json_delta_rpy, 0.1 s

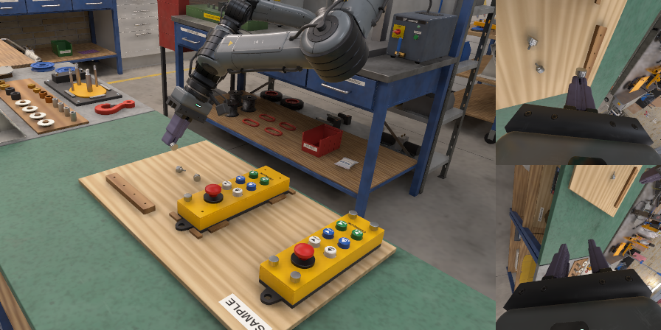R 489 -93 206, 39 55 -74, 0 81 59, 38. L 503 301 130, 45 31 -84, 53 66 53, 2. Base. Camera 239 1216 565, 7 -88 -47, -99 -10 5

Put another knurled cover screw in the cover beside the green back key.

{"right": {"position": {"x": 1.6, "y": 2.5, "z": 3.7}, "rotation": {"roll": -2.6, "pitch": -7.0, "yaw": 6.7}}, "left": {"position": {"x": 3.4, "y": -19.3, "z": 5.7}, "rotation": {"roll": -8.5, "pitch": -1.8, "yaw": 5.5}, "grip": 0.00}}
